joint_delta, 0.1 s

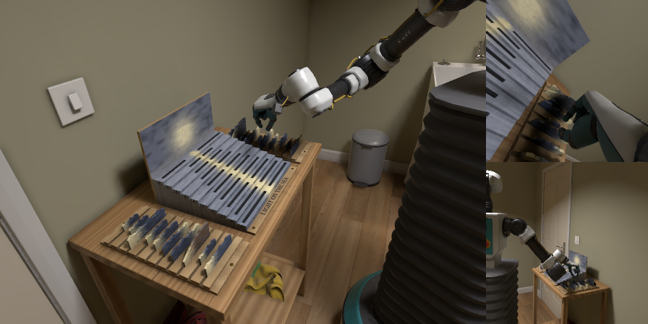R joints -14 43 109 -9 -93 74, 313 -546 943, -16 -28 -95, 40 -90 20, 5, tips 15 33 125, 16 61 125, 6 44 75, -10 40 66, -21 39 60. Torso joints 437. Base. Camera 856 182 1354, -45 -73 -52, -83 55 -6

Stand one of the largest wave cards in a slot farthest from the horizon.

R509488447524525440501i500501500m500500500r500501500l500500500 B500500500
